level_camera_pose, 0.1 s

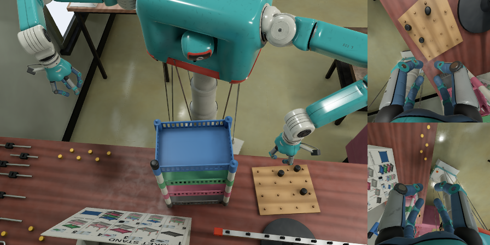R -433 753 626, 14 99 -7, 69 -4 73, 35, tips 0 -24 123, 24 0 123, 0 24 123, -24 0 123. L 302 941 443, 0 100 0, 24 0 -97, 34, tips 0 24 123, 24 0 123, 0 -24 123, -24 0 123. Base. Camera 1168, -5 85 53, 100 6 0
R392688407514599493569496573035t500500500i500500500m500500500r500500500 L575735361500600500524500403034t500500500i500500500m500500500r500500500 B500500500

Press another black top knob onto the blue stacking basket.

R392688407514599493569495573034i500500499m500499500 L580748362500600499519499402035
